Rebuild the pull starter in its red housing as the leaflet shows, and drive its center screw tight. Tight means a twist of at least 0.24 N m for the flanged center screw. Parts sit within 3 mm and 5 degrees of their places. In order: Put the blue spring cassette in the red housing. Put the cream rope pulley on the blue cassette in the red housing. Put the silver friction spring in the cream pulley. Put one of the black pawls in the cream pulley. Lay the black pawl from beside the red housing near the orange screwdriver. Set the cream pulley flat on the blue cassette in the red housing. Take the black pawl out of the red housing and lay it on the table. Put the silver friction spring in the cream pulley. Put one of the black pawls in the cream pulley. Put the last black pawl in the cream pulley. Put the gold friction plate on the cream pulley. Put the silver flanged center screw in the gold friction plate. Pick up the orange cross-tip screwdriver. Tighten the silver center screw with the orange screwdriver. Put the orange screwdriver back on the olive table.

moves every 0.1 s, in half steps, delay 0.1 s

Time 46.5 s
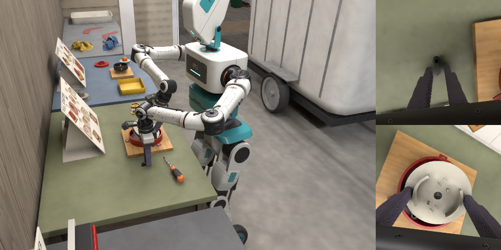C530 R449706591456589514456465583098e440628643 L455725542500600500470500595024e524653511

hold
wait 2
R498500501498500494500
R498498501496500485500
R496494501492500477500
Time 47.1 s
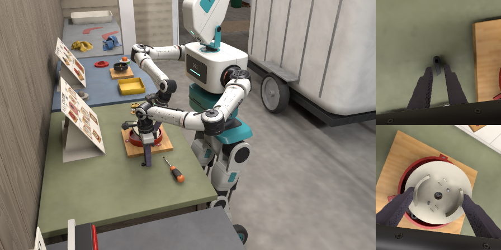C530 R449706591458590513455467583097e440628644 L455725542500600500470500595024e524653511

R494490500490500472500
R491484498489500468500
R489476497487502468500
R484468494486502473500
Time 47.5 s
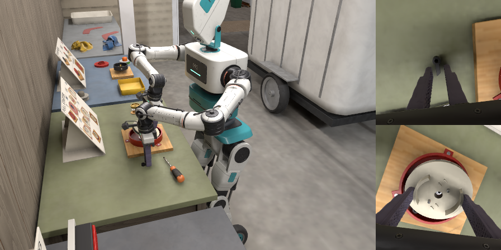C530 R449706592478597509449481584098e434631654 L455725542500600500470500595024e524653511

R484468500487506475500
R485472529490522480500
R482470557495542489500
R474480573498552494500
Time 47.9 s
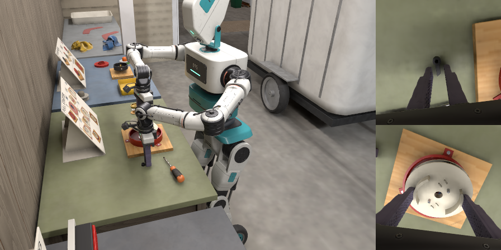C530 R446700594498600500455499589097e429632666 L455725542500600500470500595024e524653511

R470496581499552498500 L500500500
R469504583502552499500
R469502585502552499500e501498587
R469502585502552499500e507496585
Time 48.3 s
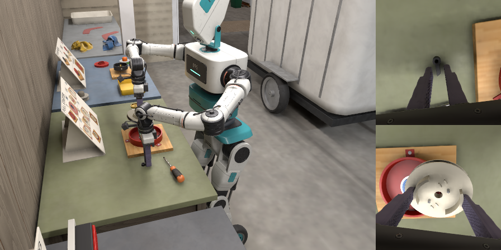C530 R440698611500600499493501600097e427632685 L455725542500600500470500595024e524653511

R469502585502552499500e512500588
R469502583502550499500e516502583
R471502576500546500500e520502575
R482502548500530500500
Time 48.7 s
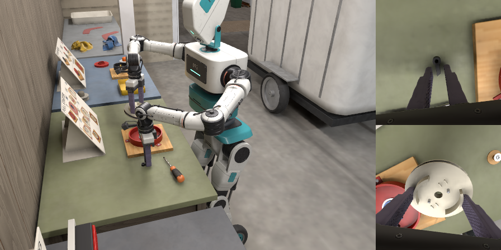C530 R433698630500600499533501595097e429632705 L455725542500600500470500595024e524653511

hold
hold
hold
hold
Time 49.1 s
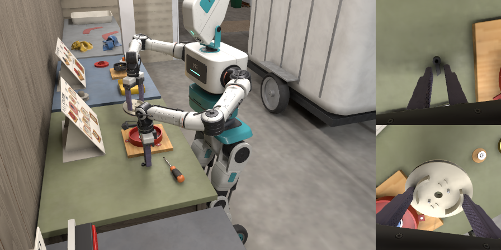C530 R431698636500600499545501589097e431632711 L455725542500600500470500595024e524654511

hold
L500480500500500500521
L501458502500502500500
L502436516500514500500
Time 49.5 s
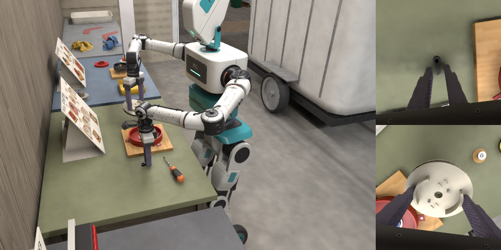C530 R431698636500600499545501589097e431632711 L455723542500600500470500595024e524653511

L506424538500526500500
L509432570500532500500
L512452596499534498500e460476521
L513476610499536498500
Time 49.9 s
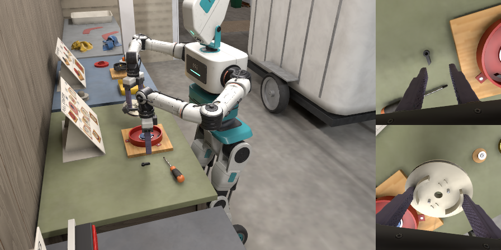C530 R431698636500600499545501589097e431632711 L456708550499600500487500599045e521647512

L513494617499536498500
L515510616502536499500
L513520608502534499500
L511530578500528500500
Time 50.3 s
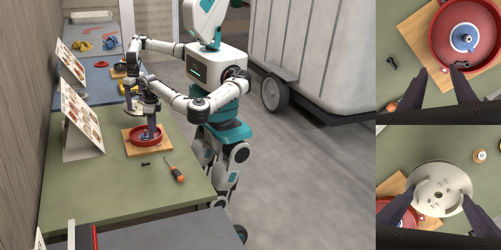C530 R431698636500600499545500589097e431632711 L459706576500600500514500599045e509646520

L506534546500520500500
L501522520
L502508506502502499500
hold
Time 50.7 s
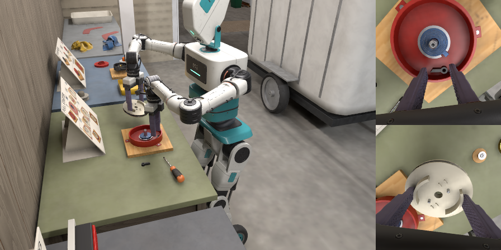C530 R431698636500600499545501589097e431632711 L461712588500600500529500596045e503650526

hold
hold
L499504498
L501508498
